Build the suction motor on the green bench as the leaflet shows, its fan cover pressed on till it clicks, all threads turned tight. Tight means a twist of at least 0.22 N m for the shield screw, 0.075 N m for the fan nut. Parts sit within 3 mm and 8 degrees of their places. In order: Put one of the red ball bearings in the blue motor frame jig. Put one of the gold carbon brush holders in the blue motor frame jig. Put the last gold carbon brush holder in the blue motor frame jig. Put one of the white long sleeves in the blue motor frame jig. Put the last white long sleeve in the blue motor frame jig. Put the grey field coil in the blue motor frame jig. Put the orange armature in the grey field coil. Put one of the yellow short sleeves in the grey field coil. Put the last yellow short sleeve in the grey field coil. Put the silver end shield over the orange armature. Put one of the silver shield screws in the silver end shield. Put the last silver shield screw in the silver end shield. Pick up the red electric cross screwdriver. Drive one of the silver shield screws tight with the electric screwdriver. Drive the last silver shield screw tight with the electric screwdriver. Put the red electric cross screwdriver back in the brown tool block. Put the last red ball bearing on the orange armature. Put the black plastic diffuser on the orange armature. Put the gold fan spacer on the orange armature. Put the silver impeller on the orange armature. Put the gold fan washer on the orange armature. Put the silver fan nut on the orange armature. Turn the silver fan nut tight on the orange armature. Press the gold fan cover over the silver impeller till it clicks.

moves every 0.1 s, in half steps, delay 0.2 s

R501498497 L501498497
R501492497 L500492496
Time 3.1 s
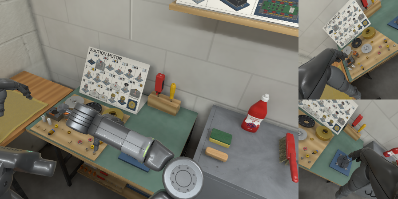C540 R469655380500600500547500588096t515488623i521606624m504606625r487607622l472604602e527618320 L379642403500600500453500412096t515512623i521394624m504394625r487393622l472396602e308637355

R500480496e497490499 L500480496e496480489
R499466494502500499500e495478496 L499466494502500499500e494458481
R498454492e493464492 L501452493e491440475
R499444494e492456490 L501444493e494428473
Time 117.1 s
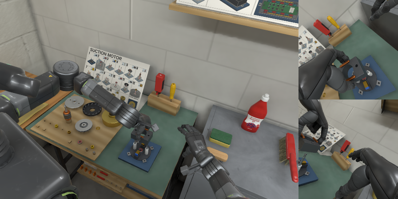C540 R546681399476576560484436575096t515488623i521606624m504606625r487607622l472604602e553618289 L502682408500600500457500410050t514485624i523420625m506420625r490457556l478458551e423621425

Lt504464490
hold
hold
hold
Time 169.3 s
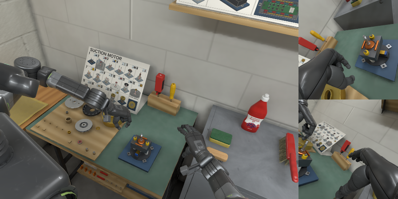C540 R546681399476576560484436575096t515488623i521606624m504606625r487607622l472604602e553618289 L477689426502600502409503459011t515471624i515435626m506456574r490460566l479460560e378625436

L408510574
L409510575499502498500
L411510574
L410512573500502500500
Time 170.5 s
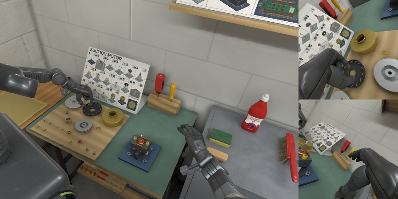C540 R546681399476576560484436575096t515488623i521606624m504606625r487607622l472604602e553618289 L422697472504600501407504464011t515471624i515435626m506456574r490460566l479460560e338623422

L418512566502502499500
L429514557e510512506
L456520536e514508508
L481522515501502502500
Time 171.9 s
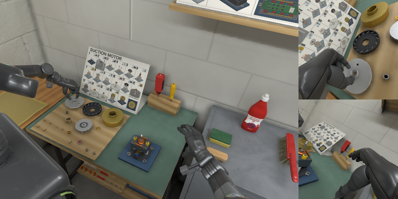C540 R546681399476576560484436575096t515488623i521606624m504606625r487607622l472604602e553618289 L398705491504600501406504466011t515472624i515435626m506456574r490460566l479460560e339627423

hold
Lt500502501i500496500m500500501
Lt500517503i499479500m499498509r500501505l500501501
Lt500540498i500462496m498474535r498491529l500501516
Lt500554486i502447484m497436538r496456548l497481540
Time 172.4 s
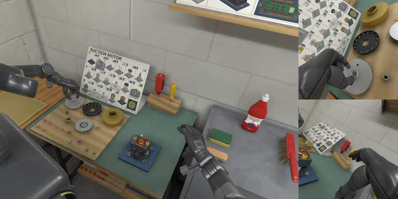C540 R546681399476576560484436575096t515488623i521606624m504606625r487607622l472604602e553618289 L399704491504600501406504466014t515473625i515432626m506456575r490460566l479461560e339627423

Lt499546482i503457482m499420522r495424537l493438539
Lt498528484i503475486m500442501r499419509l490416508
Lt501511491i504489493m501474494r501455494l491435485
Lt501504495m500489495r502483493l498470479
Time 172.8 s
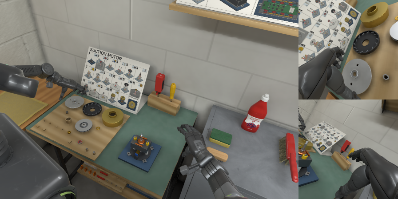C540 R546681399476576560484436575096t515488623i521606624m504606625r487607622l472604602e553618289 L399704491504600501406504466096t514529613i517377611m503388615r485405616l474424606e339627423

Lr501493495l500492491
L502502495t500494506i501505505m500503504r501503504l503505505
L503512494t500488510i501511510m500512510r500509508l502505505
L504524491i500513510
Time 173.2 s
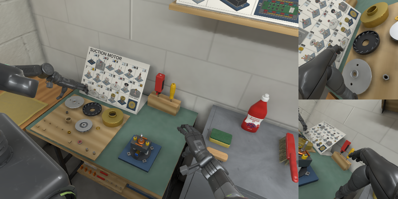C540 R546681399476576560484436575096t515488623i521606624m504606625r487607622l472604602e553618289 L399704491504600501406504466096t515536606i520370607m504370608r487372606l469377586e339627423

L503536494t500492505i500507505m500505504r500505504l501504504
L502538495t500499501i500503501r500502501
L503532496t500502498i500503501m500501499
L501518497t500504497i500502501m500502501
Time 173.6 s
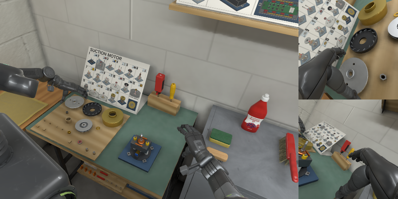C540 R546681399476576560484436575096t515488623i521606624m504606625r487607622l472604602e553618289 L399710490504600501406504466096t515524616i521382617m504381618r487382615l472383593e340629423

L499508498t500499500i500501501
Lt500498502i500499500m500499500
Lt500495503i500502501m500501501
Lt500498501i501500500
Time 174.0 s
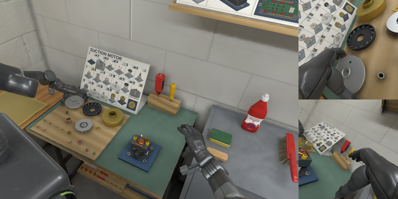C540 R546681399476576560484436575096t515488623i521606624m504606625r487607622l472604602e553618289 L399714490504600501406504466096t515525615i521384618m504383619r487383615l472385595e341632424

Lt500497501i500502501
Lt500501500i500499500
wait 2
Lt500498501i500503502m500503502r500502502l500503502
Lt500495503i500506504m500505503r500504503l500505504
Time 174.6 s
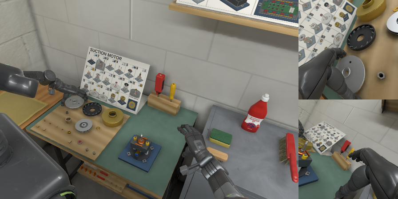C540 R546681399476576560484436575096t515488623i521606624m504606625r487607622l472604602e553618289 L399714490504600501406504466096t515522617i521384618m504384619r487383615l472385595e341632424

Li500506504m500505503r500504503
Li500507504m500505503r500505503l500505504
L501498497t500496502i500508504m500505503r500505503l500504503
Lt500492504i500507503m500505503r500506503l500505503
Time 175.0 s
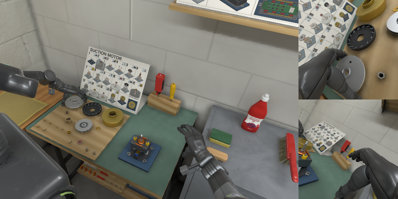C540 R546681399476576560484436575096t515488623i521606624m504606625r487607622l472604602e553618289 L399714490504600501406504466096t515520619i521389622m504388622r487386618l472390598e341632424

Li500501501m500505502r500506502l500506504
Lt500494503m500506501r500505501
Lt500498500m500506500r500504500l500502501
Lt500497501m500501500r500504500l500502501
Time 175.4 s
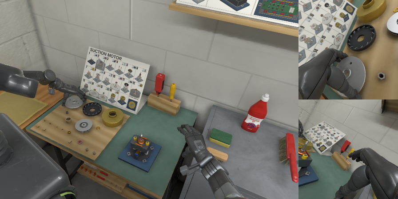C540 R546681399476576560484436575096t515488623i521606624m504606625r487607622l472604602e553618289 L399714490504600501406504466096t515518621i521393624m504392625r487394621l472397603e341631424

Lt500489504i500502501
Lt501484506i500505502m500501501
Lt500482506i500506502m500503501r500503501
Lm500505501
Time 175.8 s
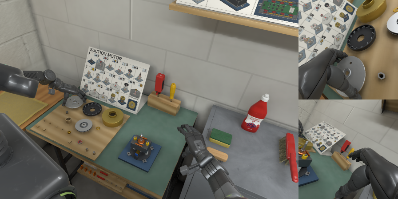C540 R546681399476576560484436575096t515488623i521606624m504606625r487607622l472604602e553618289 L399714490504600501406504466096t515517621i521393624m504393625r487396621l472399604e341631424

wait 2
L502490499
L504474495
L517450486
L534434470t499488504i499505502r501504501
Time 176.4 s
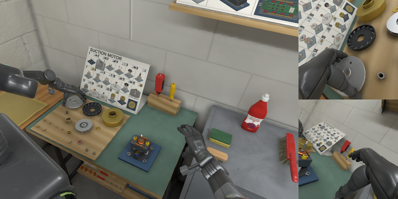C540 R546681399476576560484436575096t515488623i521606624m504606625r487607622l472604602e553618289 L399713490503600501406503466096t515515622i521394624m504393625r487396621l472399604e341631424

L559440449t500490502i500506502m500505500r500501500l501503502
L580456433t500493501e492472498
L587468427t501505498i500498499m500500499r500501499l500497498
L559480449t500506498i500498499m500504500r500504500l500499499
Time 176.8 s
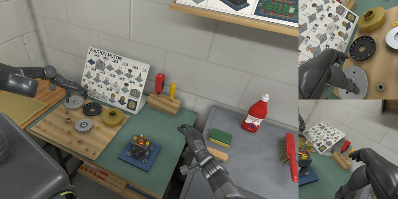C540 R546681399476576560484436575096t515488623i521606624m504606625r487607622l472604602e553618289 L406703485504600501406504466087t514501626i521400626m504398626r488400622l472400604e337626422

L522492479t500506498i500498499m500505500r500505500l500502501
Lt500499499r500505500l500506503
Lt500497500m500505500r500505500l500505502
Lt500507499i500492498m500492500r500492500l499493496
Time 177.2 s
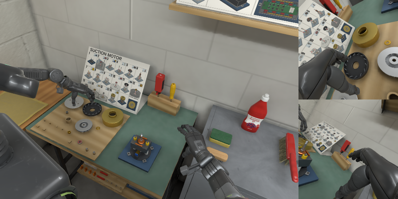C540 R546681399476576560484436575096t515488623i521606624m504606625r487607622l472604602e553618289 L418699475503600502406504466085t515503625i521404627m504403625r487403622l473403606e337623422

Lt500514497i500487495m500486498r500488499l499486493
Lt500518494i500483493m500481495r500481496l499483490
Lt500515494i500484493m500485494r500486495l501489493
Lt500509495i500486493r500489495l501495496
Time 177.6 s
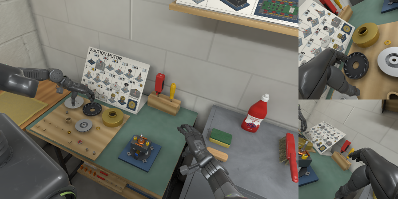C540 R546681399476576560484436575096t515488623i521606624m504606625r487607622l472604602e553618289 L418699475504600501406504466095t515508624i521399626m504398625r487398622l472399604e337623422

Li501489494l500496497
Ll499496497
hold
Li500496497
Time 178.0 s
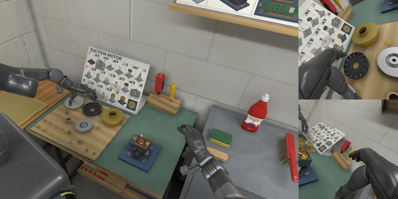C540 R546681399476576560484436575096t515488623i521606624m504606625r487607622l472604602e553618289 L418699475504600501406504466096t515522618i521386620m504383620r487383616l473390598e337623422

hold
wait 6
L489498506
L476498515
L451502536
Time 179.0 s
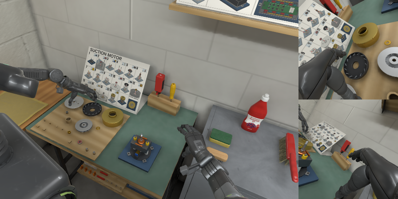C540 R546681399476576560484436575096t515488623i521606624m504606625r487607622l472604602e553618289 L418699475504600501406504466096t515523617i521384620m504383619r487383616l472386595e337623422

L432504551502502499500
L421506560502504499500
L425508555
L451516536
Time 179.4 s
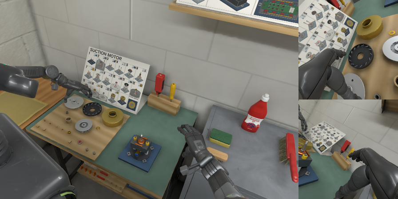C540 R546681399476576560484436575096t515488623i521606624m504606625r487607622l472604602e553618289 L407700483504600502406504467096t515523617i521384620m504383619r487383616l472386595e336624421

L480522513
L496516502
hold
L501498497
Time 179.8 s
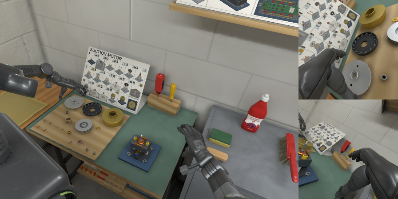C540 R546681399476576560484436575096t515488623i521606624m504606625r487607622l472604602e553618289 L399704490504600501405505468096t515523617i521384620m504383619r487383616l472386595e338627422

hold
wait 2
L501508497500502500500
L500518496
L502532495500504500500
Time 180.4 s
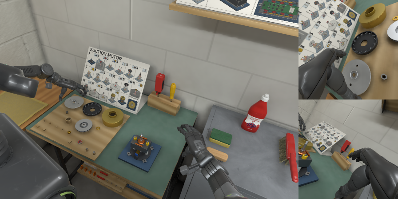C540 R546681399476576560484436575096t515488623i521606624m504606625r487607622l472604602e553618289 L399705490504600502405505468096t515523617i521384620m504383619r487383616l472386595e338628422

L501538497
L501536497e516512507
L499526498
L499512498
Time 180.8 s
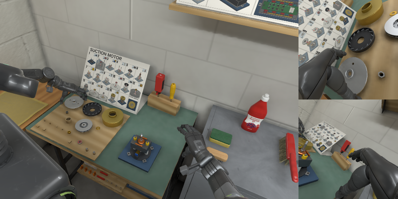C540 R546681399476576560484436575096t515488623i521606624m504606625r487607622l472604602e553618289 L399712489504600501405505470096t515523617i521384620m504383619r487383616l472386595e340630423

hold
hold
hold
hold
Lt500495503i500514506m500506503r500506503l500505504
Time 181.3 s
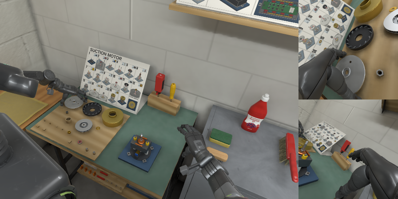C540 R546681399476576560484436575096t515488623i521606624m504606625r487607622l472604602e553618289 L399714489504600502405505470096t515523617i521384620m504383619r487383616l472386595e342632424

hold
Lm500505503r500505503
Li500501500m500504503r500504503l500506504
Lm500504503r500504503l500507505
Lt500502498m500505502r500505502
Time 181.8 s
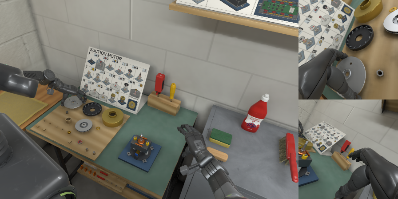C540 R546681399476576560484436575096t515488623i521606624m504606625r487607622l472604602e553618289 L399714489504600502405505470096t515520619i521396625m504389623r487388619l472391599e342631424

Lm500506501r500506501
Lm500506501r500506501l500504502
Lr500506500l500504502
Li500497499r500505500l500505502
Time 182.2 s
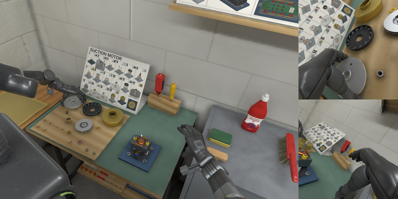C540 R546681399476576560484436575096t515488623i521606624m504606625r487607622l472604602e553618289 L399714489505600502405505470096t515522617i521397625m504393625r488395621l472399604e342631424

Lm500506500r500505500l500505502
Lr500505500l500505502
Lr500505500l500506501
Lm500507501r500500501l500505500
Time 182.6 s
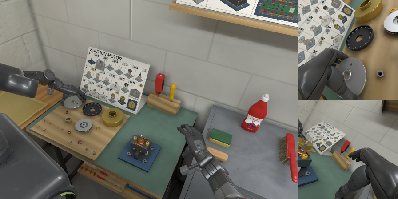C540 R546681399476576560484436575096t515488623i521606624m504606625r487607622l472604602e553618289 L399714489505600502405505470096t515522617i521397625m504396625r488401621l473409608e341631424

Lr500499500l500503500
Lm500507501l499499499
Ll499497498
hold
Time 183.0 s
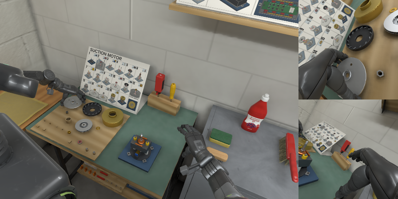C540 R546681399476576560484436575096t515488623i521606624m504606625r487607622l472604602e553618289 L399714489505600502405505470096t515522617i521396625m504399625r487401621l474418611e341631424

Lt500497502i500502501m500502501r500501500l499485495
Lt500493503i500504501m500503501r500502500
Lt500490504i500506502m500504501
Lm500506500r500503501
Lt499493502i500505501m500507500r500504501l500499500
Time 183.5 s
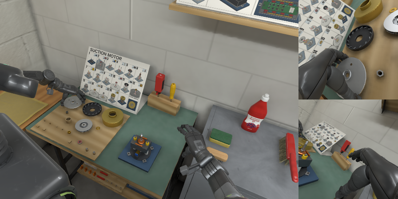C540 R546681399476576560484436575096t515488623i521606624m504606625r487607622l472604602e553618289 L399714489505600502405505470096t516520618i521399626m504398625r487402621l473405607e341631423

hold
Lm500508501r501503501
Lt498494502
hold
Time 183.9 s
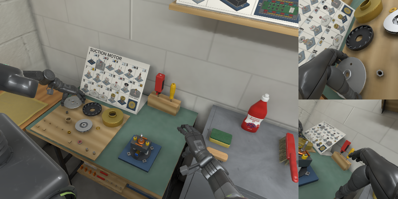C540 R546681399476576560484436575096t515488623i521606624m504606625r487607622l472604602e553618289 L399714489505600502405505470096t516519619i521399625m504398625r488401622l473404606e341631424

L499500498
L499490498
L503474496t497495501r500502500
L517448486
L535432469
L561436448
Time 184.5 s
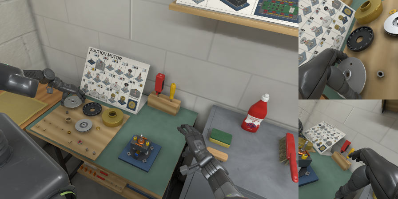C540 R546681399476576560484436575096t515488623i521606624m504606625r487607622l472604602e553618289 L399711489504600501405505470096t516519619i521399626m504399625r488401622l473404606e341631423

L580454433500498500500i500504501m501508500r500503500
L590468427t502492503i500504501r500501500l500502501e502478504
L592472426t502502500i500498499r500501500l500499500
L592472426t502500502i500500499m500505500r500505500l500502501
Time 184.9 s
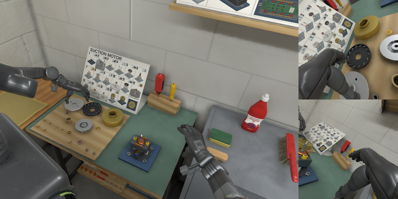C540 R546681399476576560484436575096t515488623i521606624m504606625r487607622l472604602e553618289 L412701479504600502405504469094t513514621i521404627m504406625r488403622l473404606e337625421

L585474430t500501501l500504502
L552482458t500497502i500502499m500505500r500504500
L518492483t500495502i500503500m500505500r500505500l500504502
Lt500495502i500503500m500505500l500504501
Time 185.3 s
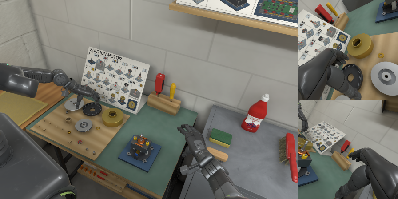C540 R546681399476576560484436575096t515488623i521606624m504606625r487607622l472604602e553618289 L429696465504600502405505470091t515513623i521405626m504411625r488408622l473407608e339622423

Lt500494501i500504500m500505500r500505500l500505501
L499498498t500499501i500491500m500483500r500488500l500491496
Lt500506498i500484498m500476499r500482499l499480491
Lt500513494i500481494m500477497r500481497l499476488
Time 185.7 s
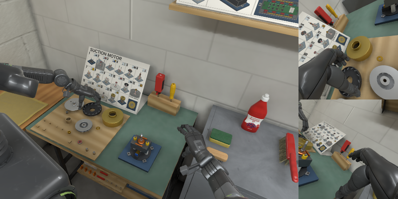C540 R546681399476576560484436575096t515488623i521606624m504606625r487607622l472604602e553618289 L430696465504600502405505469079t515506625i521408626m504416625r488413622l473415610e340622424

Lt499514493i500486492m500483493r500481493l499480488
Lt500510494m500489494
Lt500505497l499493495
Li500497498m500497499
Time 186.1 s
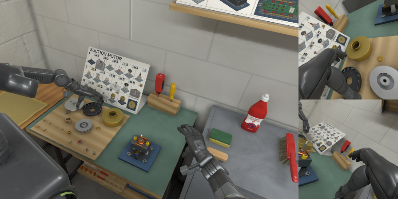C540 R546681399476576560484436575096t515488623i521606624m504606625r487607622l472604602e553618289 L430696465504600502405505469096t515519619i521388621m504388621r488388618l473390598e340622424

Lt500501500
hold
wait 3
L491498505500498500500
L481500511500494500500
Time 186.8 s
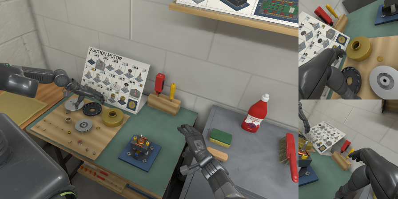C540 R546681399476576560484436575096t515488623i521606624m504606625r487607622l472604602e553618289 L430696465504600502405505469096t515523617i521384618m504383619r488383615l472386595e340622424

L463506525500488500500
L447510536500482500500
L429514549500476500500
L421516555500474500500
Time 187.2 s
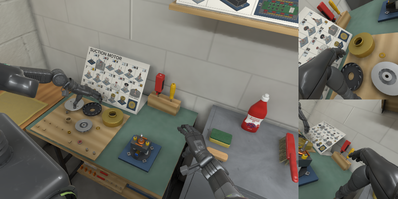C540 R546681399476576560484436575096t515488623i521606624m504606625r487607622l472604602e553618289 L425697468504600502407504464096t515523617i521384618m504383619r488383615l472386595e339622423

L417518557500474500500
L421516555502474499500
L432518547500476500500
L447520536501482502500
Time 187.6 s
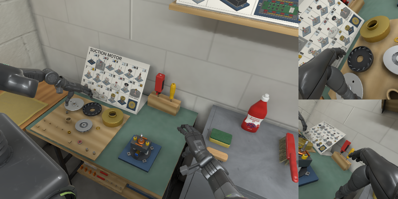C540 R546681399476576560484436575096t515488623i521606624m504606625r487607622l472604602e553618289 L410700479504600502415504448096t515523617i521384618m504383619r488383615l472386595e334623420

L470520521501490502500
L488520507
L499512498
L501504497
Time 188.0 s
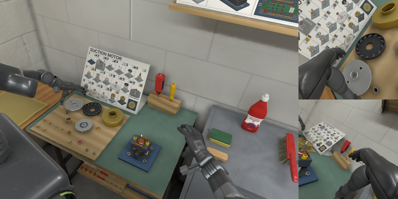C540 R546681399476576560484436575096t515488623i521606624m504606625r487607622l472604602e553618289 L401705486504600502421504439096t515523617i521384618m504383619r488383615l472386595e333624418

hold
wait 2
L501506497
L503516496
L503528496500498500500e511502508
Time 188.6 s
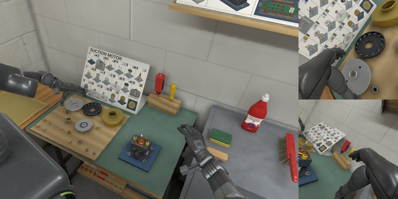C540 R546681399476576560484436575096t515488623i521606624m504606625r487607622l472604602e553618289 L400706486503600502421504439096t515523617i521384618m504383619r488383615l472386595e333625419

L503534496e515504510
L502530499
L499524498
L501510497
